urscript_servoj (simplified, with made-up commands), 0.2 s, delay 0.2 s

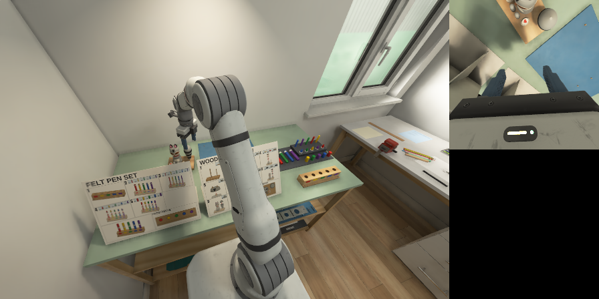R joints -11 31 88 1 60 -39, 634 113 246, 2 2 -100, 76 -65 0, 69. Torso joints 538. Base. Camera 2 124 755, 70 -23 -68, -31 -95 0
servoj([-0.1860, 0.5347, 1.5364, 0.0231, 1.0429, -0.6836])
rq_move(94)
set_torso([0.538])
set_base([0.000, 0.000, 0.0000])

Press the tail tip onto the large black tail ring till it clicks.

servoj([-0.1867, 0.5144, 1.5629, 0.0231, 1.0425, -0.6833])
set_base([0.000, 0.000, 0.0001])
